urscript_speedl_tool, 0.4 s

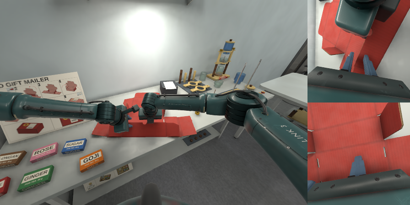R -19 459 447, -2 92 40, 100 0 5, 0. L -124 423 400, 18 81 56, 17 54 -83, 30. Base. Camera 476, 0 60 80, 100 0 0

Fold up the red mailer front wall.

speedl(in_tool([0.000, 0.000, 0.000, 0.00, 0.00, 0.00]), a=5) # right
rq_move(255) # right
speedl(in_tool([-0.007, 0.008, 0.024, 0.00, 0.00, 0.00]), a=5) # left
rq_move(185) # left
set_base([0.000, 0.000, 0.000])
